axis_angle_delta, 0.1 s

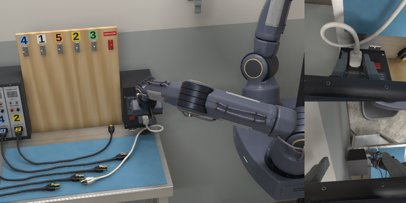R 277 -350 475, 0 0 -100, 0 100 0, 110. L 473 -257 56, -1 -46 -89, 100 -1 0, 31. Camera 673 1334 1155, -12 -84 -54, -99 15 -1

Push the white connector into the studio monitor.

right position: 0.0 0.0 0.0; rotation: -0.72 -0.65 0.24 0.1
left position: 0.0 0.9 0.0
